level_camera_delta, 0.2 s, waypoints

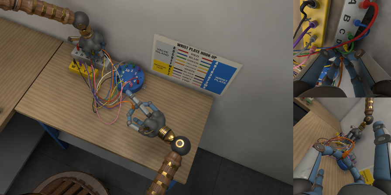R -18 1053 482, -72 18 67, 68 0 73, 7, tips 0 -13 161, 121 0 175, 0 14 161, -115 0 177. L -216 1162 856, 17 98 5, -65 7 76, 8, tips 0 13 178, 15 0 178, 0 -14 178, -12 0 178. Base. Camera 1243, 4 89 45, 100 -5 0

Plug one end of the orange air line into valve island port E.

R500500501500500499493t500508494i500500500m500488491r499500500 L500504501501500500492t500486491i478501487m499521487r521500486 B500500500
